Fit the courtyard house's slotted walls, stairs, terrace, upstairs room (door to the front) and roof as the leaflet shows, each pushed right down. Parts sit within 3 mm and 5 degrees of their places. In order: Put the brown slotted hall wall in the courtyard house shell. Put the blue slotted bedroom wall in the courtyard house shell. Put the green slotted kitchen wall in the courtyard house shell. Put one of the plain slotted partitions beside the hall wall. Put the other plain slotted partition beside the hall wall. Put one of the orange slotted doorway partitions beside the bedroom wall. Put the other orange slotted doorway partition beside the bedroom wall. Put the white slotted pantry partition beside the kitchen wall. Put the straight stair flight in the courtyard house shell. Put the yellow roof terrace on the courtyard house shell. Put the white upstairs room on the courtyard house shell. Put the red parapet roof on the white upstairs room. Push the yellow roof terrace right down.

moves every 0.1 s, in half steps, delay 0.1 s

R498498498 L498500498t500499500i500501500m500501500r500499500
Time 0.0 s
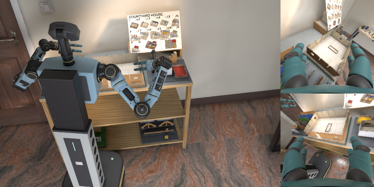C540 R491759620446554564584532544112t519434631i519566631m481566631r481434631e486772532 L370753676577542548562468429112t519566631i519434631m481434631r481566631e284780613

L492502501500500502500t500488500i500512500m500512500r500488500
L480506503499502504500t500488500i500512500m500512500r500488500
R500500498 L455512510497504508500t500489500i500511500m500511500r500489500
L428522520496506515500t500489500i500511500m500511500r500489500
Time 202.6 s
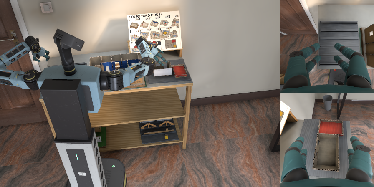C540 R526791689569571508512499401112t519434631i519566631m481566631r481435632e493748608 L313761660494585553599500511035t519526631i519474631m481474631r481526631e265733577

R507528502
R501516499
hold
hold
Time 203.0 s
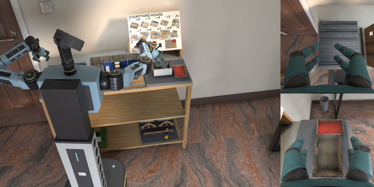C540 R527795689571570506509500400112t519434631i519566631m481566631r481435632e491749609 L313761660494585553599500511035t519526631i519474631m481474631r481526631e265733577

hold
Ri500499500m500499500r500501500
R502502496t500505501i500493502m500493502r500507502
R500508494501500501500t500501500i500499500m500499500r500501500
R502512493t500506502i500491503m500491503r500509503
R500512494t500499499i500502499m500502499r500498499
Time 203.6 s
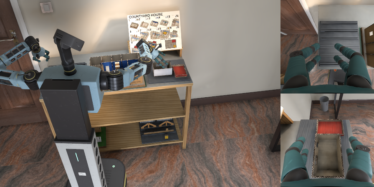C540 R527795689571570507510500400109t519437632i519562632m481562632r481438632e491750609 L313761660494585553599500511035t519526631i519474631m481474631r481526631e265733577

R502514496
R500514497
R500514497
R500514497r500499499
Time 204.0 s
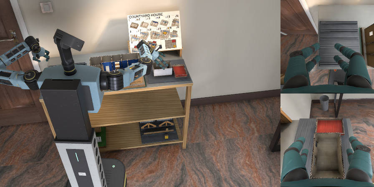C540 R527798689570571507510500400111t519436631i519563632m481563632r481437632e492750608 L313761660494585553599500511035t519526631i519474631m481474631r481526631e265733577

R500514497
R500514497
R499514499
R499514499
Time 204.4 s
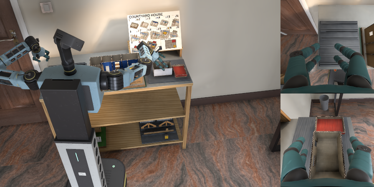C540 R527800689570571507509500400112t519436631i519564631m481564631r481436631e491751609 L313761660494585553599500511035t519526631i519474631m481474631r481526631e265733577

R499514499
R500512497
hold
hold
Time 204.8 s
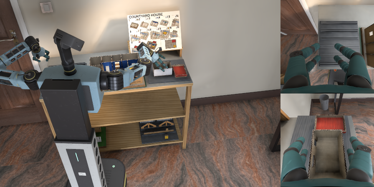C540 R527803689570571507510500400112t519436631i519564631m481564631r481436631e490752609 L313761660494585553599500511035t519526631i519474631m481474631r481526631e265733577

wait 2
Rm500501499r500501500
Rm500494502r500508503
Rm500491503r500509503
Rm500491503r500509503
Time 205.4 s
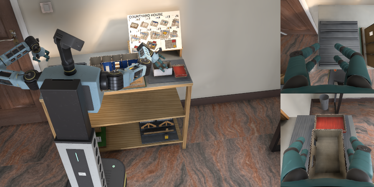C540 R527803689570571507510500400112t519436631i519564631m481563631r481438631e490752609 L313761660494585553599500511035t519526631i519474631m481474631r481526631e265733577

Rm500491502r500509502
Rm500491502r500509502
Rm500491502r500509502
Rm500491502r500509502
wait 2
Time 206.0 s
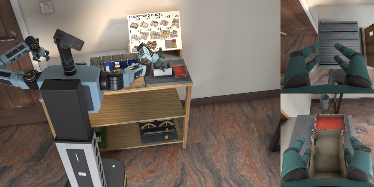C540 R527803689570571507510500400112t519436631i519564631m481555634r481446634e490752609 L313761660494585553599500511035t519526631i519474631m481474631r481526631e265733577

R500488497
R500476497
R500462497
R500450497
R500426497
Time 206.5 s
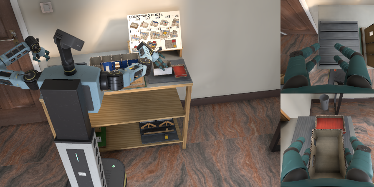C540 R527800689570571507510500400112t519436631i519564631m481555634r481446634e491751609 L313761660494585553599500511035t519526631i519474631m481474631r481526631e265733577

R500402497
R499378499
R497366497500498500500e510434502
R488370495500490500500e516440494
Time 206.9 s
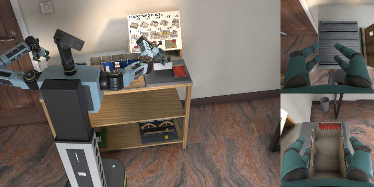C540 R527787689570571507510500400112t519436631i519564631m481555634r481446634e493746608 L313761660494585553599500511035t519526631i519474631m481474631r481526631e265733577

R475384493500478500500
R462420488497466500500
R452454489497458500500
R447480489500454500500
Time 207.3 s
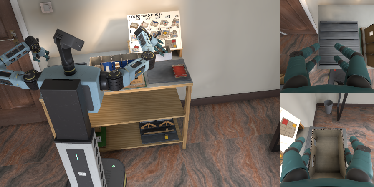C540 R523768689569571514520501402112t519436631i519564631m481555634r481446634e498738605 L313761660494585553599500511035t519526631i519474631m481474631r481526631e265733577

R444494488500450500500
R441500488500450500500
R441502488499448501500
R441502488499448501500
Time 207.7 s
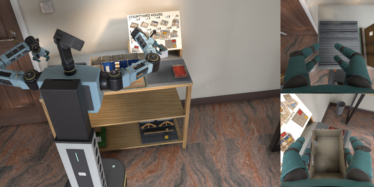C540 R515765687563571532545500411112t519436631i519564631m481555634r481446634e504738598 L313761660494585553599500511035t519526631i519474631m481474631r481526631e265733577

R441502488500448503500
R441502488501448501500
R441502488501448501500
R442502490500448500500
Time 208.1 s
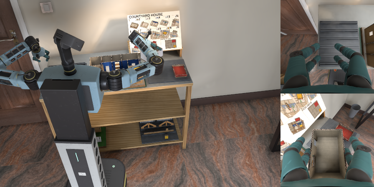C540 R505765686552571548568500427112t519436631i519564631m481555634r481446634e509738591 L313761660494585553599500511035t519526631i519474631m481474631r481526631e265733577

R442502490499448501500
R442502490499448501500
R442502490500448503500
R442502490501448501500
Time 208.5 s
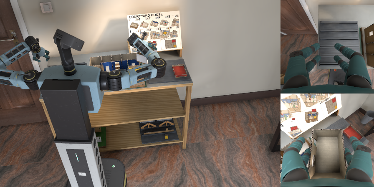C540 R495766685536571561586500449112t519436631i519564631m481555634r481446634e512739586 L313761660494585553599500511035t519526631i519474631m481474631r481526631e265733577

R442502490501448501500
R444502491500448500500
R444500491499448501500
R442500493499448501500
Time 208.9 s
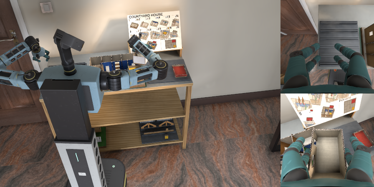C540 R485766684515571569598500479112t519436631i519564631m481555634r481446634e514739580 L313761660494585553599500511035t519526631i519474631m481474631r481526631e265733577

R444500491501448501500
R444500491501450501500
R444500491501448501500
R442500493501448501500
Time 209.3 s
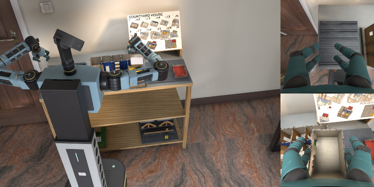C540 R476766683498571570600500503112t519436631i519564631m481555634r481446634e515739578 L313761660494585553599500511035t519526631i519474631m481474631r481526631e265733577

R442502493501448501500
R444502494501448501500
R444500494499448501500
R444500494499448501500
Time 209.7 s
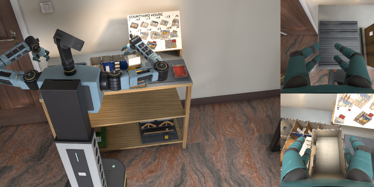C540 R467767682478571567595500532112t519436631i519564631m481555634r481446634e515739579 L313761660494585553599500511035t519526631i519474631m481474631r481526631e265733577

R442500493500450500500
R442500493501450501500
R442500493501450501500
R444500494501448501500
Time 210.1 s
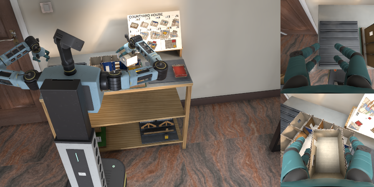C540 R457767681460571558582500557112t519436631i519564631m481555634r481446634e513740582 L313761660494585553599500511035t519526631i519474631m481474631r481526631e265733577

R444500494501448501500
R444500494501448501500
R442498493500448500500
R442500493500450500500
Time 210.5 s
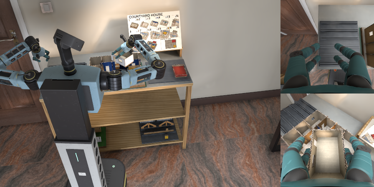C540 R448767680445571544563500578112t519436631i519564631m481555634r481446634e511742588 L313761660494585553599500511035t519526631i519474631m481474631r481526631e265733577

R441500494500450500500
R441500494501450501500
R441500494501450501500
R444500494501450501500
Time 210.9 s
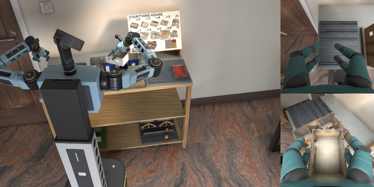C540 R438767679435571527538500592112t519436631i519564631m481555634r481446634e505744596 L313761660494585553599500511035t519526631i519474631m481474631r481526631e265733577

R448500496500454500500
R458500495500464500500
R469498495500474500500
R483498496
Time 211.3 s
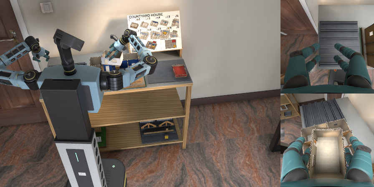C540 R429768679430570509513500599112t519436631i519564631m481555634r481446634e498745604 L313761660494585553599500511035t519526631i519474631m481474631r481526631e265733577

R492498497500492500500
hold
hold
hold
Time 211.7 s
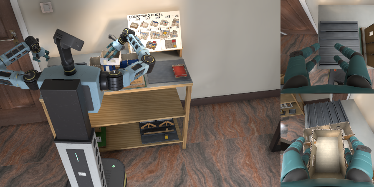C540 R427768678429570504506500600112t519436631i519564631m481555634r481446634e495745607 L313761660494585553599500511035t519526631i519474631m481474631r481526631e265733577

hold
hold
R503500497
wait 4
B503494503
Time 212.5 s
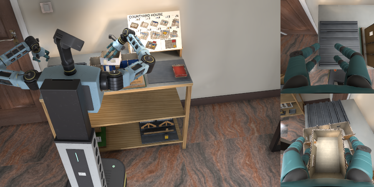C540 R427768678429570504506500600112t519436631i519564631m481555634r481446634e495745607 L313761660494585553599500511035t519526631i519474631m481474631r481526631e265733577

B508484508
B513472513
B518462517
B523454521
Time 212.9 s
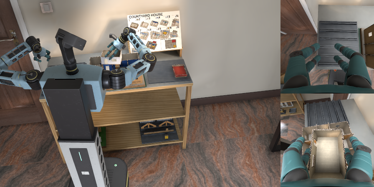C540 R430767681429571503504500600112t519436631i519564631m481555634r481446634e500745612 L316761660494585553599499513035t519526631i519474631m481474631r481526631e271733577

B526448523
B527444525
B528443526
B528445526
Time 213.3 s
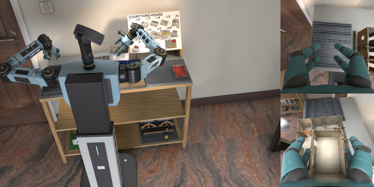C540 R444768694429570498497501600112t519436631i519564631m481555634r481446634e518745629 L332761665490585552598500520035t519526631i519474631m481474631r481526631e291733579

B525450523
B522456520
B518464517
B512474512
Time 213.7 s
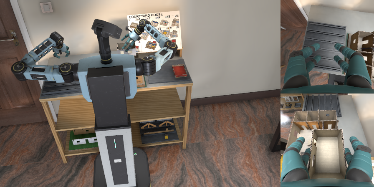C540 R456768707429570493490501600112t519436631i519564631m481555634r481446634e534745647 L347761671486585551596500527035t519526631i519474631m481474631r481526631e312733581

B506485507
hold
hold
hold
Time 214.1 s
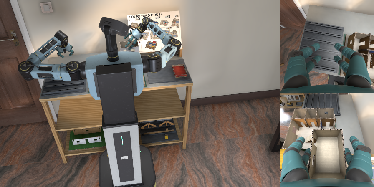C540 R459768711429570491488500599112t519436631i519564631m481555634r481446634e539745654 L351761672484585551596500529035t519526631i519474631m481474631r481526631e319733582

hold
hold
hold
hold
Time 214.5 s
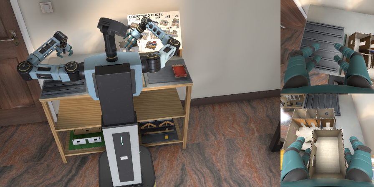C540 R459768711430570491488500599112t519436631i519564631m481555634r481446634e539745654 L350761672485585551596500529035t519526631i519474631m481474631r481526631e318733582

hold
hold
hold
hold
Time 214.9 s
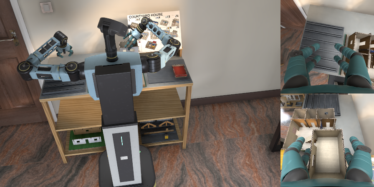C540 R459768711430570491488500599112t519436631i519564631m481555634r481446634e539745654 L350761672485585551596500529035t519526631i519474631m481474631r481526631e318733582

R502508499
R502518499
R503532501499500498500
R504540502501500497500
R503540501
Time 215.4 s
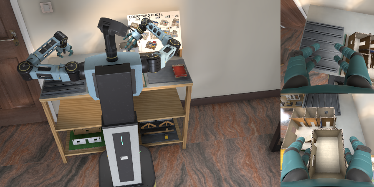C540 R459770712430571491488501599112t519436631i519564631m481555634r481446634e539746654 L350761672485585551596500529035t519526631i519474631m481474631r481526631e318733582

R503534498
R502522496
hold
hold
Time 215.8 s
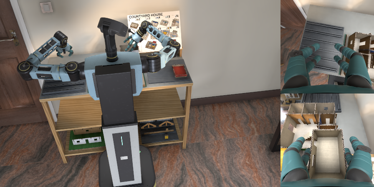C540 R459776712430571491488500599112t519436631i519564631m481555634r481446634e539748653 L350761672485585551596500529035t519526631i519474631m481474631r481526631e318733582

hold
hold
hold
R501498497505500497500
R500498496510500494500
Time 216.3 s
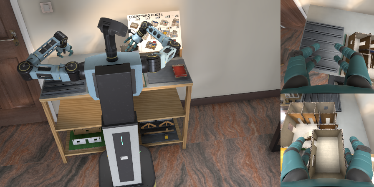C540 R459777712431571491488500599112t519436631i519564631m481555634r481446634e539748653 L350761672485585551596500529035t519526631i519474631m481474631r481526631e318733582

R500502496510500494500
R500508496
R498508492
R496506489
